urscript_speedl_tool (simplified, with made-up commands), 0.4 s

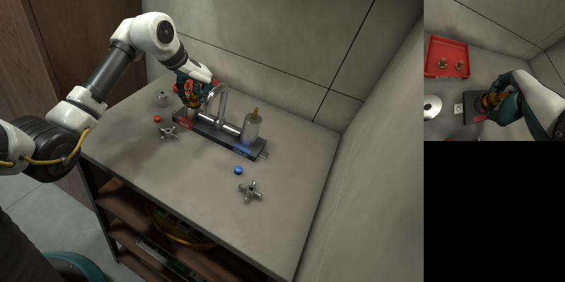R -5 420 589, 0 100 0, 91 0 41, 32, tips 14 24 124, 25 70 125, 7 71 125, -10 40 58, -22 40 53. Base. Camera 500, 8 70 71, 99 -11 0

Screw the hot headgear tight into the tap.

speedl(in_tool([0.000, 0.002, 0.001, -0.01, 0.00, -2.05]), a=5)
rq_move(166)
set_thumb([0.000, -0.003, 0.000])
set_index([-0.003, 0.000, 0.000])
set_middle([-0.001, 0.002, 0.000])
set_ring([0.000, -0.002, 0.010])
set_little([0.000, -0.002, 0.006])
set_base([0.000, 0.000, 0.000])
